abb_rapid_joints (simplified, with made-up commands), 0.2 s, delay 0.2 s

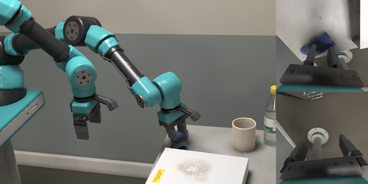R joints -10 33 115 -32 40 36, 572 -210 925, 0 0 -100, 0 -100 0, 94. L joints -20 75 56 -32 56 3, 810 -11 809, 13 10 -99, -58 -80 -15, 35. Camera 1155 -1371 1643, -30 85 -43, 95 29 -8
T_ROB_R: MoveAbsJ [-9.9,32.8,115.2,-31.6,40.1,35.7], v10, fine, tool0;
T_ROB_R: g_MoveTo 94.0;
T_ROB_L: MoveAbsJ [-20.3,74.6,55.8,-32.5,56.2,3.1], v10, fine, tool0;
T_ROB_L: g_MoveTo 34.6;

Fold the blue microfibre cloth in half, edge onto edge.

T_ROB_L: MoveAbsJ [-19.2,72.8,58.6,-28.6,55.1,-17.0], v80, fine, tool0;
